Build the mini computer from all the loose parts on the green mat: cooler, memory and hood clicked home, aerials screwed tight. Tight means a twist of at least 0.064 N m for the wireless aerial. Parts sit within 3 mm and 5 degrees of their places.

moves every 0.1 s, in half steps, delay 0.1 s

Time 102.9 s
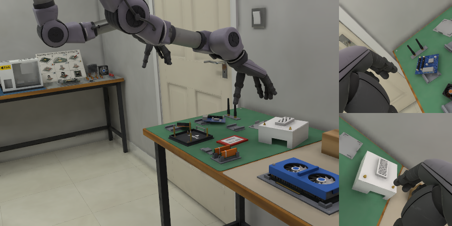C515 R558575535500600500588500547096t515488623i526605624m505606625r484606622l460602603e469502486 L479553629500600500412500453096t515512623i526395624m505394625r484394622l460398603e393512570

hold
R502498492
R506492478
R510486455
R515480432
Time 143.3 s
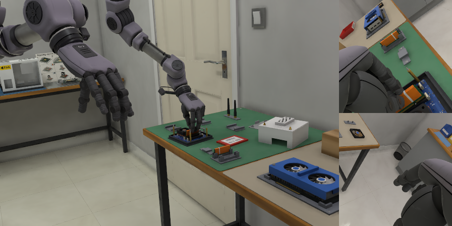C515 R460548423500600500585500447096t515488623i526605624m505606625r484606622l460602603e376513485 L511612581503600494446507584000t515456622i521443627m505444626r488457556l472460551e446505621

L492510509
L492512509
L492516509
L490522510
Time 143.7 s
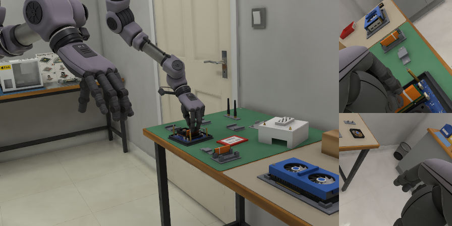C515 R460548423500600500585500447096t515488623i526605624m505606625r484606622l460602603e376513485 L511612581503600493446507584000t515455622i521443627m505443626r488457556l472460551e446505621

L488526511
L486528512
L487528514t510457465
L486526515
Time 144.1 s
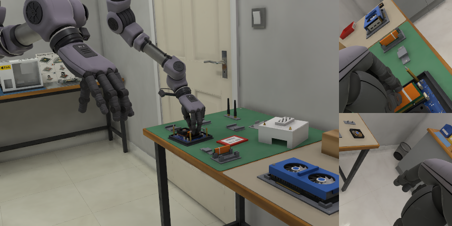C515 R460548423500600500585500447096t515488623i526605624m505606625r484606622l460602603e376513485 L511613581503600493446508584000t515451619i522439628m505441627r488457556l472460551e447506620

L486522515
L486516515t509460467m500535476
L487510514
L489506513
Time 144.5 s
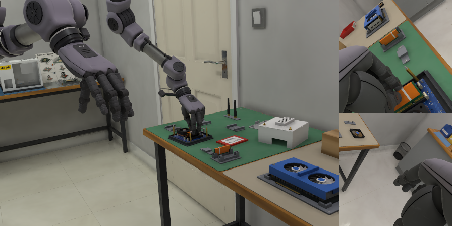C515 R460548423500600500585500447096t515488623i526605624m505606625r484606622l460602603e376513485 L511614581503600493445507583000t514450619i522438628m505440628r488457556l472460551e447506620

L492500509
hold
L498502504
hold
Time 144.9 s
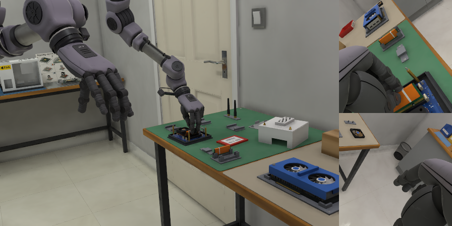C515 R459548424500600500585500447096t515488623i526605624m505606625r484606622l460602603e376513485 L510613582502600494446506584000t514451619i522439628m505440628r488457556l472460551e446505621

hold
L497502506
L495502507
L495502507
L496504505
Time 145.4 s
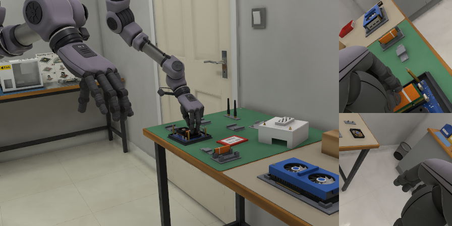C515 R459548423500600500585500447096t515488623i526605624m505606625r484606622l460602603e376513485 L510613583502600494446506584000t514451619i522439628m505440628r488457556l472460551e446505621

L498506504
L496510505
L496516505
L494522506
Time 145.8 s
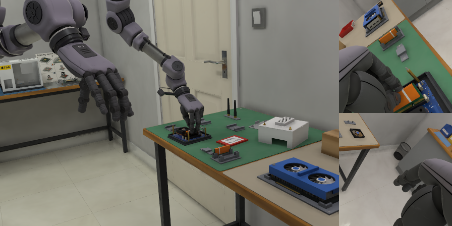C515 R459548423500600500585500447096t515488623i526605624m505606625r484606622l460602603e376513485 L510613583502600494446507584000t514450619i522439628m505440628r488457556l472460551e446505621

L491528505
L490530506
L491532508501502502500t510462469
L488532507
